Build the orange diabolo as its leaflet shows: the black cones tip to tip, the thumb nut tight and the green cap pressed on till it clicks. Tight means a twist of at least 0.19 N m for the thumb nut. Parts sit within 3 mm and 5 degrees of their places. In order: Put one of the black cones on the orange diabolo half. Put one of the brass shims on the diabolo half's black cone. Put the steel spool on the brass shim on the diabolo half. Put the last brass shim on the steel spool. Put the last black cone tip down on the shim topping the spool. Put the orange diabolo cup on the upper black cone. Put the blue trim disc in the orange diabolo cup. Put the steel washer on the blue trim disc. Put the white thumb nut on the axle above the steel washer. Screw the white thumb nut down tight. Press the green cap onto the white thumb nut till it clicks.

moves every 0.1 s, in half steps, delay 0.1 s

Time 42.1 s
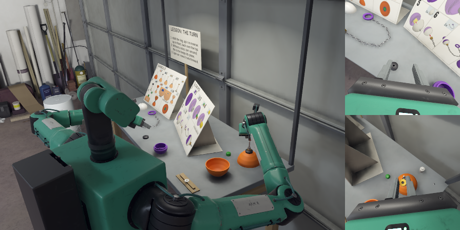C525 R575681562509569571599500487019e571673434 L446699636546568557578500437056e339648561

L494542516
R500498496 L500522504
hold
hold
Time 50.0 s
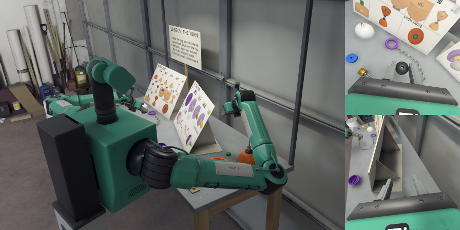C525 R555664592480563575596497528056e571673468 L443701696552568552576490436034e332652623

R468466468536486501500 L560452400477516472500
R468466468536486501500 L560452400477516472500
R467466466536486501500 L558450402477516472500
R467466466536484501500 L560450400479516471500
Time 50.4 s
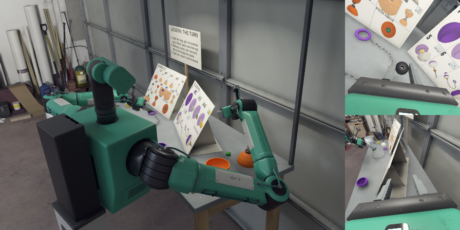C525 R548657585471542586593489536056e569682457 L455691676570562535565465432034e330649621

R469466465536484501500 L558450402479516471500
R468466464539486502500 L559450399477518472500
R468466464539486502500 L559448399477518472500
R468466464536486501500 L558448402479516471500
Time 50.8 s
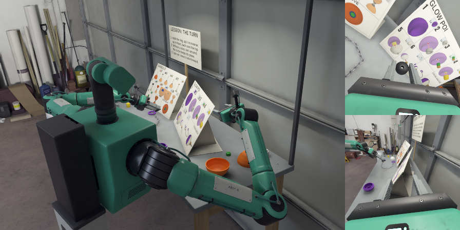C525 R541650578462517591589479542056e565691449 L468681655585550517547443433034e331650622

R467466462536484501500 L558448402479516471500
R467466462537484503500 L557448403477516472500
R467468462537486503500 L554448402478516473500e537548517
R467468462538486500500 L554448402478516473500
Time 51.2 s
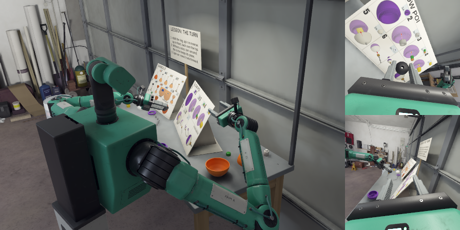C525 R535643570452493587584469544056e557702447 L480670635595533499526425439034e336658624

R467466459538486500500 L554446402479516471500
R467466459536484501500 L555448404479516471500
R465466460536484501500 L555446404477516472500
R469470463534486502500 L553446405477514472500
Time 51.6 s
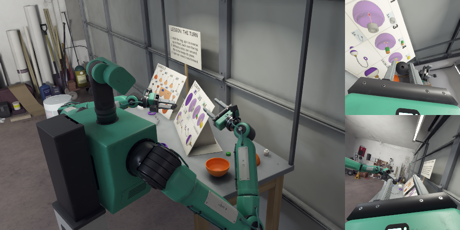C525 R528637562443470577580458543056e547715451 L492659615598511485502413451034e346670628

R471472466532488501500 L551446404477514472500
R476478470526490500500 L551446401479516471500
R483484477519492500500 L552446403479516471500
R493490485 L551446404477516472500e629604457
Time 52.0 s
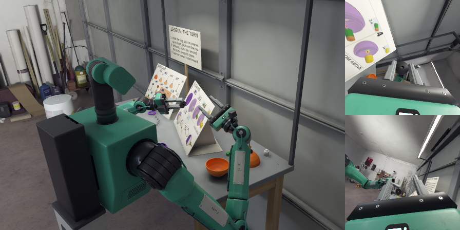C525 R522631555438454563577449539056e536723458 L503648595596488474479408466034e366690627

L549446405478514473500e628592448
L547450409481514474500e625578440
L543454418482514476500e614564437
L530464439485510481500e584542449
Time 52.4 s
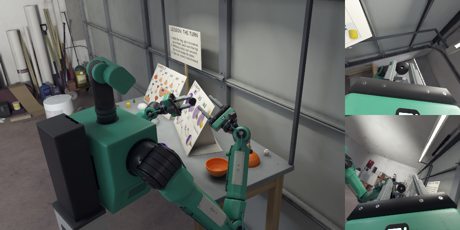C525 R522630554436452560576448538056e535724460 L514637576588465467458411484034e394711616

L519474455489508486500e557524464
L508486476e529510482
hold
hold
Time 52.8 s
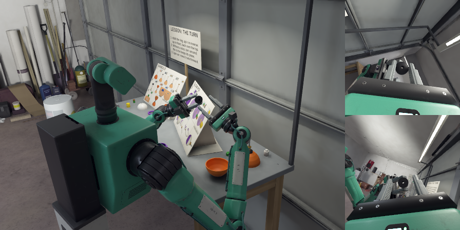C525 R522630553436452560576448538056e535724460 L519632566581453465448415494034e407718607

hold
hold
hold
R496500500 L497498499
R494500502
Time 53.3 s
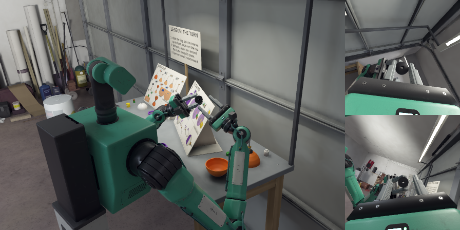C525 R522630554436452560576448538056e535724460 L519632566581454465449415494034e407718608

L497500499
L497500499
hold
hold
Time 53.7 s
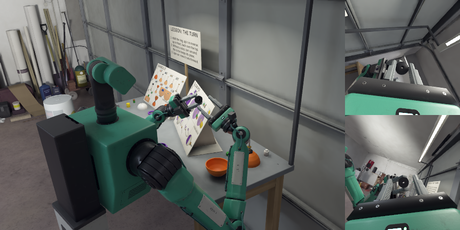C525 R521630554436452560576448538056e534724460 L519632566581454465449414494034e407717608

R489496512
R478494526
R475494532
R479496530
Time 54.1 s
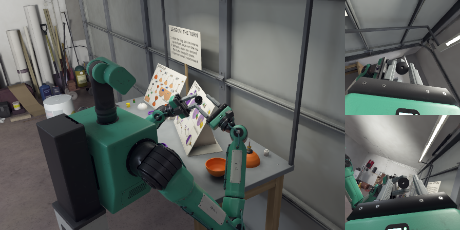C525 R519630557436452560576448538056e534724462 L519632566581454465449415494034e407717608

R484498524501500502500
R488500522
hold
R495500503
